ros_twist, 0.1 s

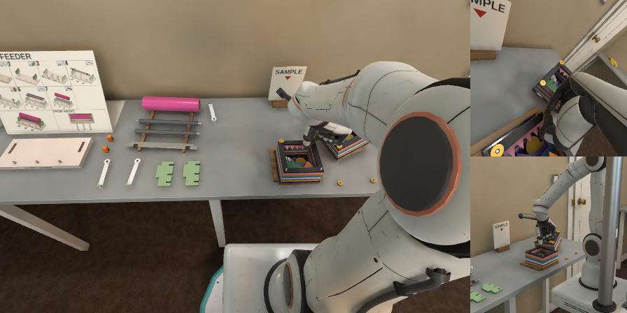R 512 -122 860, 1 0 -100, 53 -85 0, 0, tips 24 51 154, 26 82 155, 9 62 100, -14 57 90, -30 56 81. Base. Head 0 54. Camera 13 156 1473, 58 0 -81, 0 -100 0

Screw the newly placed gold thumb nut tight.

twist: {linear: {x: 0.004, y: 0.017, z: 0.003}, angular: {x: 0.00, y: 0.02, z: -1.85}}
gripper: {position: 0.000}
thumb: {thumb_x: 0.000, thumb_y: 0.000, thumb_z: 0.000}
index: {index_x: 0.000, index_y: 0.000, index_z: 0.000}
middle: {middle_x: 0.000, middle_y: 0.000, middle_z: 0.000}
ring: {ring_x: 0.008, ring_y: 0.000, ring_z: -0.009}
little: {little_x: 0.000, little_y: 0.000, little_z: 0.000}
cmd_vel: {linear: {x: 0.000, y: 0.000}, angular: {z: 0.00}}
head: {pan: 0.00, tilt: 0.00}
